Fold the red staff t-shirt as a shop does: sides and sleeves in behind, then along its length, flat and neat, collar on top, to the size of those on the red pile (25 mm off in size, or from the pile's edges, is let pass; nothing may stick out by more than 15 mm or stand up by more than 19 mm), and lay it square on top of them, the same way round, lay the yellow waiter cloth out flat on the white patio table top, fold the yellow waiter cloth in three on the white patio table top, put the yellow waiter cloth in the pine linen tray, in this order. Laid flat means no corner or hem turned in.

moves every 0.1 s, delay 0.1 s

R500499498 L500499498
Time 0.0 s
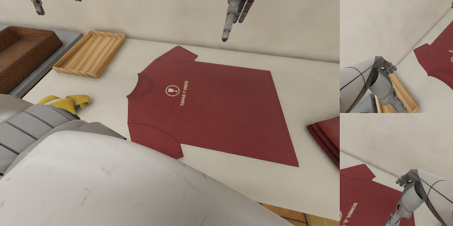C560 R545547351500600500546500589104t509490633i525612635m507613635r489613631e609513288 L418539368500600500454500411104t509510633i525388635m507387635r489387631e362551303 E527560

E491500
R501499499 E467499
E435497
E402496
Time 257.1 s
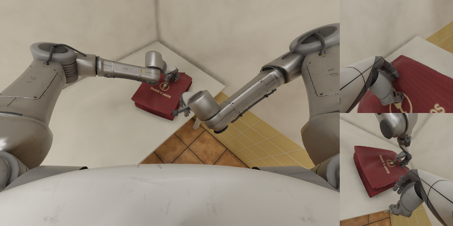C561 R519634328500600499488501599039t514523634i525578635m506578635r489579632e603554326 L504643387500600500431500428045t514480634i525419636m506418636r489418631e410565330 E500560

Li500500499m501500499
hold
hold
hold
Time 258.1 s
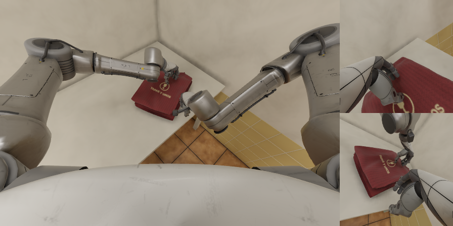C561 R519634328500600499488501599039t514523634i525578635m506578635r489579632e603554326 L504641387500600500431500428045t514480634i525419635m507418635r489418631e410563331 E500560

L498494499500499500500
L494488499500498500500
L486482500500496500500e491487499
L478479501500494500500e485482497
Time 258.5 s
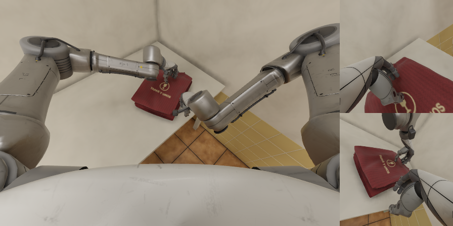C561 R519634328500600499488501599039t514523634i525578635m506578635r489579632e603554326 L501637387500600500433500425045t514480634i525419635m507418635r489418631e407560330 E500560

L470481502500493500500
L466487502500493500500
L465491501500493500500
L465494501500493499500
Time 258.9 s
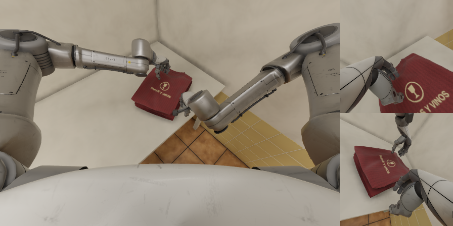C561 R519633328500600499488501599039t514523634i525578635m506578635r489579632e603554326 L487631388501600500442501419045t514480634i525419635m507418635r489418631e397555326 E500560

L464495501501494500500
L464496501501494500500
L464497501500494500500e480494487
L464498501500495500500e481492487
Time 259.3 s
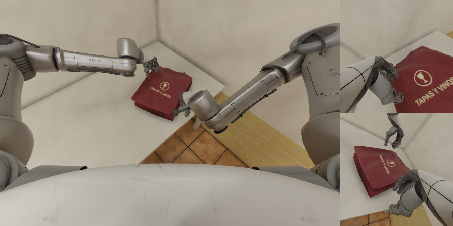C561 R519633328500600499488501599039t514523634i525578635m506578635r489579632e603554326 L471629390501600502450502414045t514480634i525419635m507418635r489418631e386554319 E500560

L464498501500495500500
L464498501500495500500
L464499501501496500500
L465499500501496500500
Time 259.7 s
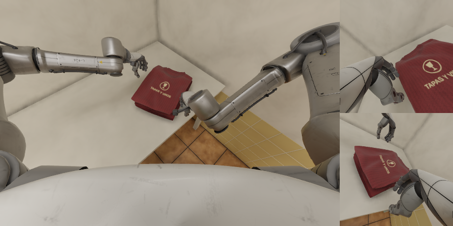C561 R519633328500600499488501599039t514523634i525578635m506578635r489579632e603553326 L455629391501600502456503410045t514480634i525419635m507418635r489418631e377552312 E500560

L468498500500496500500
L473499500500497500500
L482499500500498500500
L489499499
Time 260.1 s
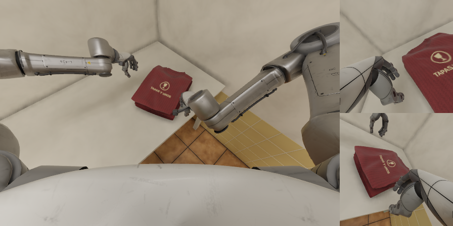C561 R519633328500600499488501599039t514523634i525578635m506578635r489579632e603553326 L443628391502600503460503408045t514480634i525419635m507418635r489418631e372550307 E500560

L495499499
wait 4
L501499499
L502499499
hold
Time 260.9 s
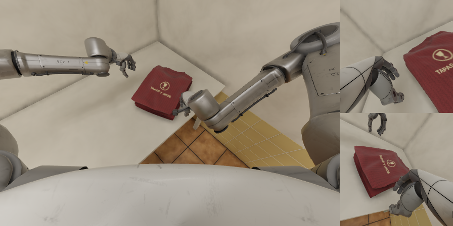C561 R519633328500600499488501599039t514523634i525578635m506578635r489579632e603553326 L442628391502600502460503408045t514480634i525419635m507418635r489418631e371550307 E500560

hold
hold
B500502502
B499506508
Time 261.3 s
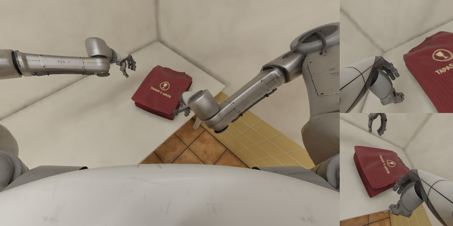C561 R519633328500600499488501599039t514523634i525578635m506578635r489579632e603553326 L442628391502600502460503408045t514480634i525419635m507418635r489418631e371550307 E500560

B497513516
B495520525
B493526534
B491533542
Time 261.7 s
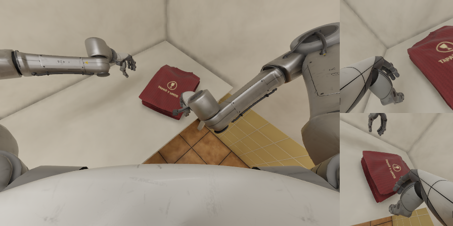C561 R519633328500600499488501599039t514523634i525578635m506578635r489579632e602553326 L442628391501600502460503408045t514480634i525419635m507418635r489418631e370550306 E500560

B490539549
B489543556
B487548563
B485553568
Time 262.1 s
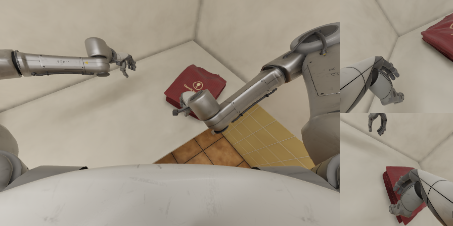C561 R519633328500600499488501599039t514523634i525578635m506578635r489579632e602553325 L442628391501600502460503408045t514480634i525419635m507418635r489418631e371550306 E500560

B484556573
B483558576
B482561579
B482563581
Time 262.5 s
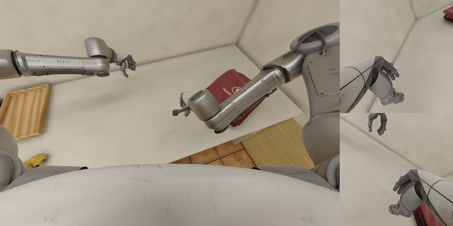C561 R519633328500600499488501599039t514523634i525578635m506578635r489579632e603553325 L442628391502600502460503408045t514480634i525419635m507418635r489418631e371550306 E500560

B481563582
B481562581
B482562580
B483561579
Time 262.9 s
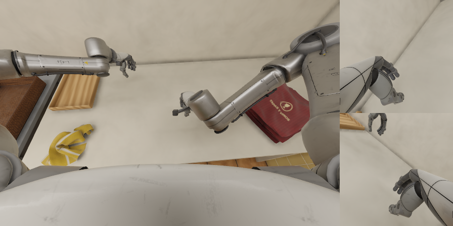C561 R520633328500600499488501599039t514523634i525578635m506578635r489579632e603553326 L442628391502600502460503408045t514480634i525419635m507418635r489418631e372550306 E500560

B483558576
B484554571
B485551566
B487547560
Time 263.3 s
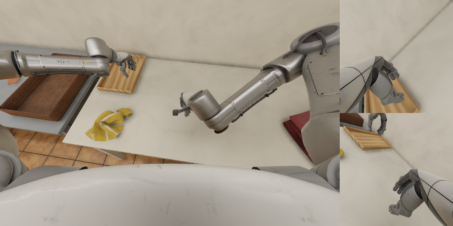C561 R520633328500600499488501599039t514523634i525578635m506578635r489579632e604553326 L443629391502600502460503408045t514480634i525419635m507418635r489418631e372550306 E500560

B489543555
B490537548
B492530540
B494524531
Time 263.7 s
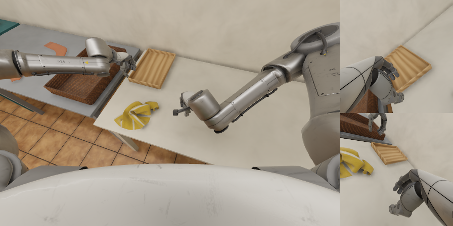C561 R520633328500600499488501599039t514523634i525578635m506578635r489579632e605553326 L443629391502600502460503408045t514480634i525419635m507418635r489418631e373550307 E500560

B496518523
Lt500499500 B497511514
B499505506
hold
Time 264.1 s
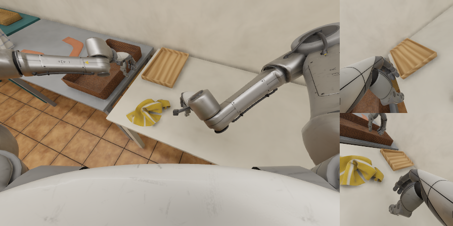C561 R520633329500600499488501599039t514523634i525578635m506578635r489579632e604553326 L443628391502600503460503408045t514480634i525419635m507418635r489418631e373550307 E500560

hold
hold
hold
hold
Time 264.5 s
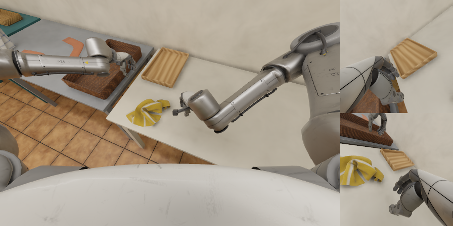C561 R519633328500600499488501599039t514523634i525578635m506578635r489579632e603553326 L442628391502600502460503408045t514479634i525419635m507418635r489418631e371550307 E500560

hold
hold
R499499500500499500500t501503500m500498500r500497500 L501499497t500498500i500501500m500501500r500502500
R496499500500497500500t501505500i500496501m500495500r500495500 L501499494500501500500t501495500i500504500m500504500r500505500
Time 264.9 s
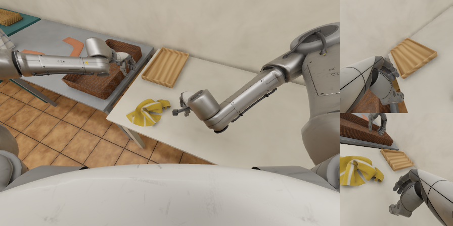C561 R519633329500600499487501599039t514523634i525578635m506578635r489578632e603553326 L442628391502600502460503408044t514479634i525419635m507418635r489419631e371550306 E500560

R492499501501493500500 L500499489500503500500t501495500r500505500
R487500503501490500500t500502500i500501500m501500500 L499500484500504500500t501495500i500504500m500505500r500505500
R484500504501489500500t501506499i500498499m500498500 L499501480500505500500i500504500m500504500
R483500504501488501500t500501500m500499500 L499502479500506501500t500499500i500500501m500499500
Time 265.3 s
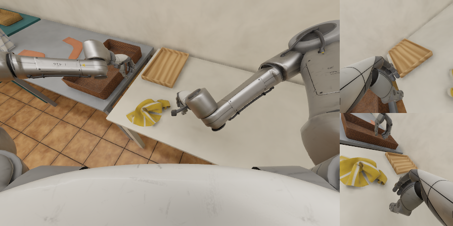C561 R514633330501600500475500597031t515528634i525576635m507575635r489574632e600552327 L442629385502600503455503411033t515473634i525424635m507424635r489425631e368550303 E500560

R483500504501487501500m500499500e495493503 L499502479499506501500t500494499i500503500m500501500
R483500505500486501500i500499500e494492503 L499503479499506500500t500499500i500501500
R483500504500486501500e493494503 L499504478500506500500t500497499i500503499m500501500
R483501503501486501500t500499500e493496503 L499505478500506500500t500502500i500501500m500502500
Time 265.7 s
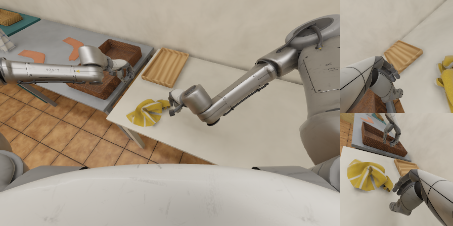C561 R506634333500600501455499589029t515528634i525573635m506574635r489574632e597549329 L441631376501600502447502415029t515471634i525426635m507425635r489425631e365549298 E500560

R484501504501486501500 L498504479499506500500
R484501504500487501500 L499505480499506500500
R484501503500487501500 L499506480500505500500
R485502503500487501500 L499507480500505500500
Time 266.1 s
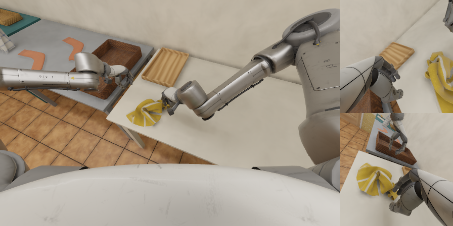C561 R498635335499600501438499578030t515528634i525573635m506574635r489574632e594548331 L440633368501600502440502420029t515472634i525426635m507426635r489425631e361549294 E500560

R485504503500487501500 L499507480499506500500
R485506503500487500500 L499509480499506500500
R486508502500486500500e488497504 L499511481500506500500
R486510502500486501500 L499512481500506500500
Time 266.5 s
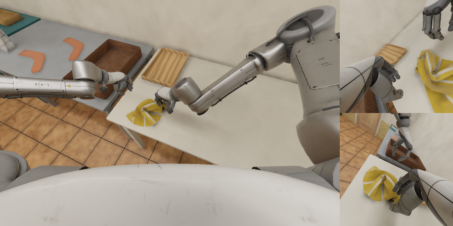C561 R491638336500600501423499564030t515528634i525573635m506574635r489574632e589547332 L439637359501600502433502426029t515472634i525426635m507426635r489425631e359550290 E500560

R486512502500487501500 L499514480500505500500
R486513501500487501500 L499515481500505500500
R486514502500487501500 L499517481500506500500
R487515502500487501500 L500517482500506500500
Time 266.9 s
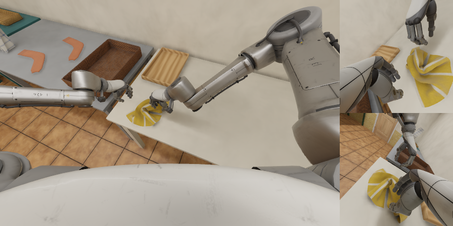C561 R485644337499600501412499547030t515528634i525573635m506574635r489574632e584549334 L438644352501600502427502432029t515472634i525426635m507426635r489425631e357553286 E500560

R489514501500488500500 L499516484499505500500
R490512500500490500500 L499514486499504500500
R493509500500493501500 L500510489500503500500
R497505499500496501500 L501505493500502500500
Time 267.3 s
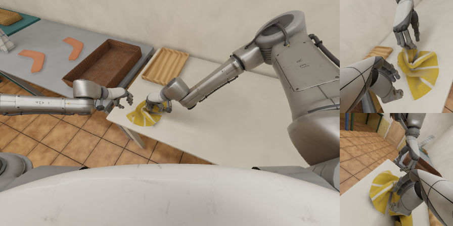C561 R480649338499600500405499533030t515528634i525573635m506574635r489574632e579552335 L438651346501600501423502436029t515472634i525426635m507426635r489425631e357556284 E500560

R500502499 L501502496500501500500
hold
hold
hold
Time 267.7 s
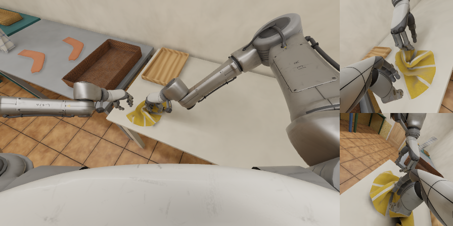C561 R480650338498600500405498531030t515528634i525573635m506574635r489574632e579552335 L437651345501600501422502437029t515472634i525426635m507426635r489425631e356557284 E500560

R500501499 L501500499
R500503499500499500500 L502502498500501500500
R500507499 L502505496
R500511499 L502508495500502501500
R500514499501500499500 L503512495500502501500
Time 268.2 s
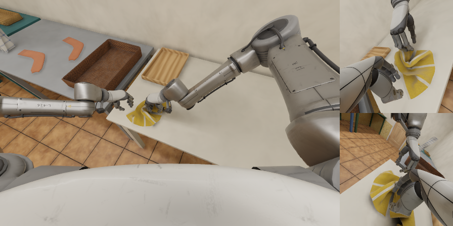C561 R479653338498600500405498531030t515528634i525573635m506574635r489574632e578555335 L438653344501600501422502438029t515472634i525426635m507426635r489425631e357558284 E500560

R500515499 L503514496
R499516498e495514499 L503515497500501500500
R498516499e494513499 L503514498
R499514499 L503513498
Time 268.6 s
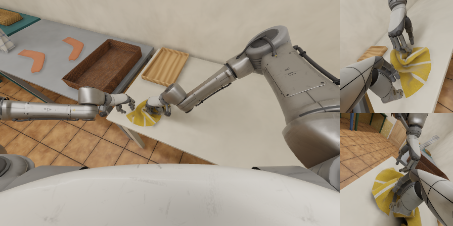C561 R479660338499600501405499530030t515528634i525573635m506574635r489574632e576561334 L439660343501600501420501440029t515472634i525426635m507426635r489425631e358564285 E500560

R500512499 L502512499
R500508499 L502508499
R500505499 L502504500
hold
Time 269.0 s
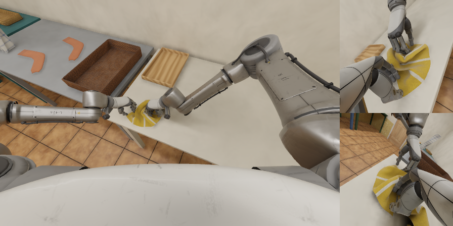C561 R478665338499600501405499531030t515528634i525573635m506574635r489574632e575565334 L439665343501600501420501440029t515472634i525426635m507426635r489425631e359568285 E500560

L501500499
hold
hold
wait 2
R501501499 L501501499
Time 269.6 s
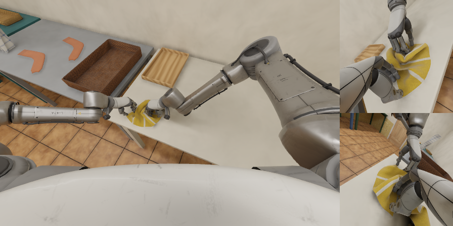C561 R478665338499600501405499531030t515528634i525573635m506574635r489574632e575566334 L439665343501600501420501440029t515472634i525426635m507426635r489425631e359568285 E500560

R501502499 L501502499
R500502499 L501502499
R500502499 L501502499
R501502499 L501503499
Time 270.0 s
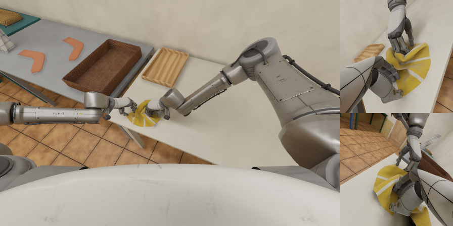C561 R478666338499600501405499531030t515527634i525573635m506574635r489574632e575567334 L439666343501600501420501440029t515472634i525427635m507426635r489425631e359569285 E500560

R501503499 L500503499
Rr500501499
hold
Lt500500501
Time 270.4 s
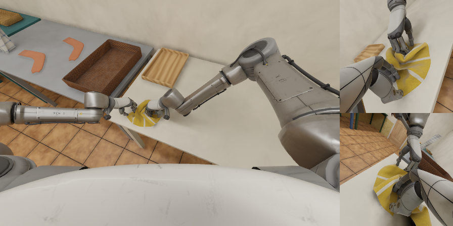C561 R478666338500600501405499531030t515527634i525573635m506574635r489575631e574567334 L439666344501600501420501440030t515472634i525427635m507426635r489425631e359569286 E500560

Rt500501500
Rr500500501 Li501499500
hold
Rt501503500i500499500m500497500r500499500 L500503499t500497500i500502500m500502500r500503500
Rt501505500i500496500m500495500r500495500 L500502499t501495500i500504500m500504500r500505500
Rr500495500 Li499505500m500504500r500505500
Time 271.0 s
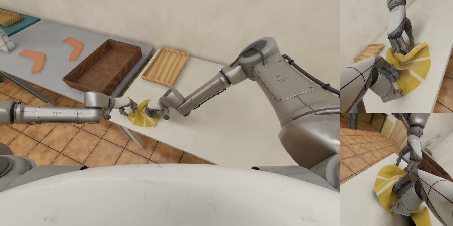C561 R478666338500600501405499531028t515528634i525572635m506571635r489573631e574566334 L439666344500600501420500440027t515471635i525428635m507428635r489428631e359569286 E500560

R502502499t501506500i500496500m500495500r500495500 Lt501494500i500505500m500504500r500505500
Rt501505500i500496500m500495500r500495500 Li500505500m500504500r500505500
R501502500t501505500i500496500m500495500r500495500 Lt501494499i500505500m500504500r500505500
Rt501506500i500496500m500495500r500495500 L501502499t501493499i500505500m500504500r500505500
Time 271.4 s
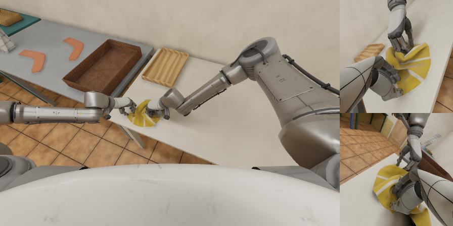C561 R478666338500600501405499531018t515532635i525567635m506565635r489567631e575566334 L439666344500600500420500440018t515468635i525434635m507433635r489434631e359568286 E500560

Rt501506500i500496500m500495500r500495500 Li500505500m500505500r500505500
R501503499t501506500i500496500m500495500r500495500 Lt501495500i500505500m500505500r500505500
Rt501506500i500496500m500495500r500495500 Lt501496500i500505500m500505500r500505500
Rt500502499i500496500m500495500r500495500 Lt501496500i500506500m500505500r500505500
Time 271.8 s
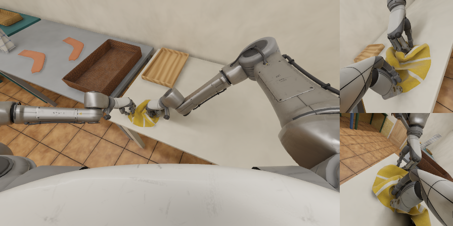C561 R478666338500600501405499531007t516537635i525562635m506559636r489561632e574566334 L439666344501600501420501440007t516463634i525440636m507439635r489441631e359569286 E500560

R501502499i500495500m500495500r500494500 Lt501495500i500506500m500505500r500505500
Ri500495500m500494499r500494500 Lt501495500i500506499m500505500r500506500
Ri500495500r500494500 L500502499t501495500i500506499m500505500r500505500
R502503499i500495500m500496500 Lt501494500m500505500
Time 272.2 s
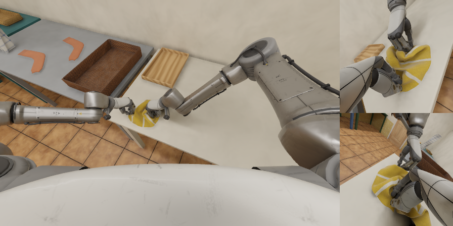C561 R478666338499600501405499531002t516537634i525557636m507553635r489554632e575567334 L439666344501600501420501440000t517459635i525446635m507445635r489447632e359569285 E500560

Ri500495499 Lt501494500m500504500
Rt500504499i499498499m500499500 Lt501493500
Rt501513497i498494497m500497498 Lt501493498i499501500
Rt502520494i498491496m499495497 Lt502484495i497507498m499505498
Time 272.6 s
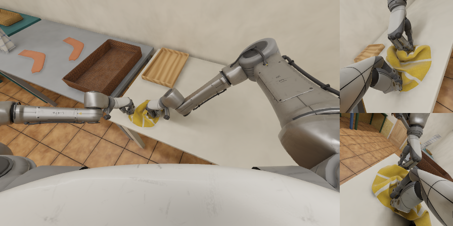C561 R478666339499600501405499531000t516538634i524553635m507552635r489552632e575567334 L439666344501600501420501440000t517457636i526447635m507447636r489449632e359569286 E500560

Rt502523492i498490496m499494497 L501502499t503477490i496511495m499507496
Rt502520493 Lt503474489i496513494m499508495
Rt502518493m500493497 Lt503475490m500507496
Rt502518493i497491496 Lt503476490
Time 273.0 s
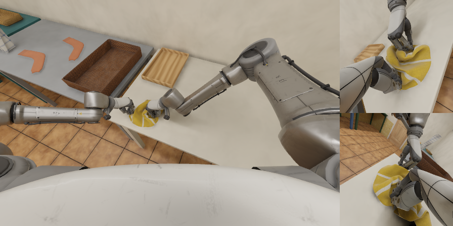C561 R478666338499600501405499531000t517543633i525552635m506551635r489552632e575567334 L439666344501600501420501440000t518454635i523445636m506449635r489449632e359569285 E500560

Rt502518493i497490496 Lt503476490
Rt502518493 L500502499t503476490
Rt502519493 Lt503476490
Rt502519493 Lt503476490
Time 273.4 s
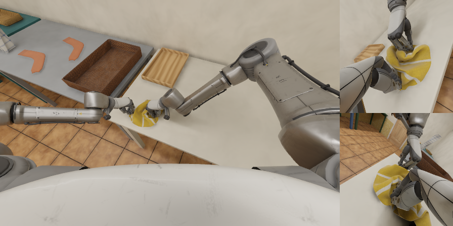C561 R478666339499600501405499531000t517543634i525551635m507551635r489552632e575567334 L439666344501600501420501440000t518454635i523445636m507449635r489449632e359569285 E500560

R502503499t502519492i498489495 Lt503476490
Rt502519492 Lt503476490
Rt502519492 Lt503476490
Rt502519493i496491496 Lt503476490
Rt502519493i496491496 Lt503476490
Rt502520493i496490496 Lt503476490
R501502499t502519492 Lt503476490
Rt502520492 Lt503476490
Rt502520492i496489495 Lt503476490
Rt502520492 Lt503476490
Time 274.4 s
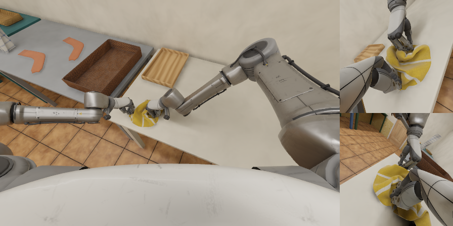C561 R478666339499600501405499531000t517543634i525551635m507551635r489552632e575567334 L439666344501600501420501440000t518454635i523445636m507449635r489449632e359569285 E500560

Rt502520492i497488495 Lt503476490
Rt502520492 Lt503476490
Rt502520492 L500501499t503476490
R502500499t502520492 L500500499t503476490
R502497499t502520492 L500497499t503476490
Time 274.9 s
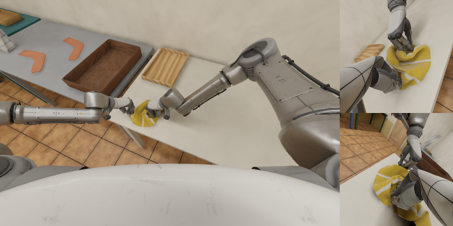C561 R478666338499600501405499531000t517543634i523552635m507552636r489552632e575567334 L439666344501600501420501440000t518454635i523445636m507449635r489449632e359569285 E500560

R501493499t502520492 L500492499t503476490
R501488499t502520492 L501487499t503476490
R501485498t502520492 L502485499t503476490
R501484498t502520492 L501484499t503476490
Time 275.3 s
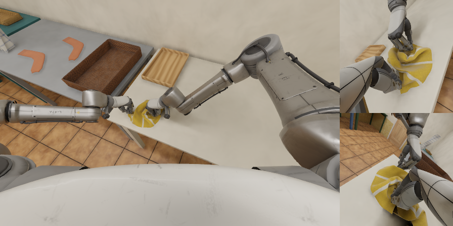C561 R478662338499600501405499531000t517543634i523552635m507551636r489552632e576563334 L439662343501600501420501440000t518454635i523445636m507449635r489449632e358565285 E500560

R502484499500502500500t502520491 L500484499500499500500t503476490
R503484498500504501500t502520492 L499485500500497500500t500500499i502500499m499496500r500496500
R505486497500506501500t502520492 L499486500500496500500
R506488496500507501500t502520492 L498487500501496499500
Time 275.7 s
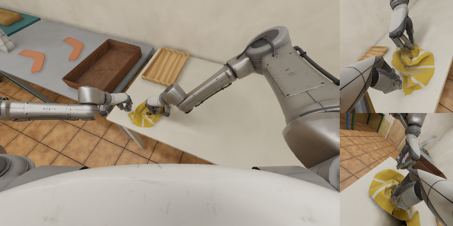C561 R479655338498600501407498536000t517543634i523552635m507552636r489552632e578559334 L439655344501600501422501437000t518455635i525444635m507447635r489446631e357561283 E500560

R506489496500508501500t502520492 L498489500501496499500t501493498i499504499m500500499
R505491496500508501500t502520492 L498491500500495500500t501494499i499504499m500501500
R505492496500508500500t502520492e505499499 L498492500500495500500
R506493497500507500500t502520492e502497500 L498494500501496499500t500497499i499503499m500500501
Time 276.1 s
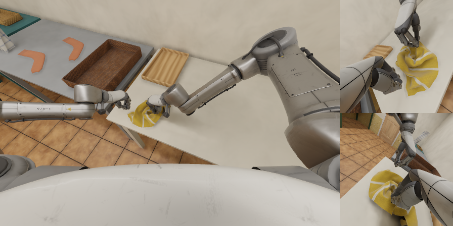C561 R481652336498600501412497547000t517543634i523552635m507552636r489552632e582559334 L437651344502600502427502432000t518454635i525444636m506446635r489445632e355560281 E500560

R504495498500505501500t502520492 L499496500501497499500t500499499i500502499
R502498498t502520492 L500497500500498500500
R501499498500501500500t502520492 Lt500498499m500500499
Rt502520492 L501499499t501496498i499503499
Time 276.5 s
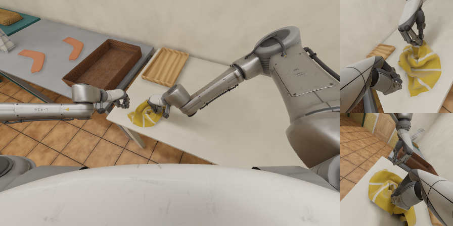C561 R482650336497600501414497551000t517543634i523552635m507552636r489552632e583559333 L437650345502600502429503429000t518455634i526444635m506446635r489445632e355560280 E500560

R501499499t502520492
Rt502520492 Lt501495499
Rt502520492
Rt502520492
Rt502520492 Lt501496499m500501500
Rt502520492 Lt501497499
Rt502520492 Li499503499m500501500
Rt502520492 Lt500498499i499502499m500499500
Rt502520492 L502500499t499504500i500496501m500494501r500494500
